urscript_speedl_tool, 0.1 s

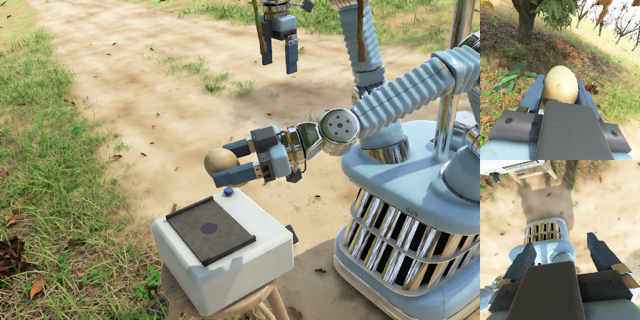R 67 353 1075, 0 100 0, -54 0 84, 94. L -78 396 655, -98 17 -11, -13 -16 98, 54. Camera 1192, -5 51 86, 100 10 0

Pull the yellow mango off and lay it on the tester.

speedl(in_tool([0.000, 0.000, 0.000, 0.00, 0.00, 0.00]), a=5) # right
rq_move(0) # right
speedl(in_tool([-0.118, 0.083, 0.089, 0.49, -0.50, -0.06]), a=5) # left
rq_move(119) # left
